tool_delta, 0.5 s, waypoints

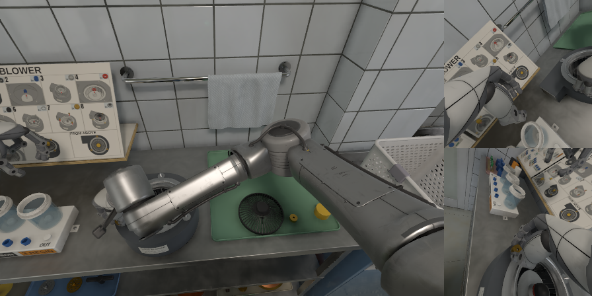R -289 550 288, 0 100 -1, -87 0 49, 15, tips 16 36 133, 27 64 135, 6 69 135, -11 47 60. L -475 387 352, 0 100 0, -25 0 -97, 40, tips 14 -22 134, 25 -79 135, 7 -79 135, -11 -43 71. Base. Camera 665, 0 69 73, 100 0 0

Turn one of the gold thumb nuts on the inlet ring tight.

R496500500500499501503t500499500i500501500m500502500r500499500 L500500500500500500501t500500500m500500500r500499499 B500500500
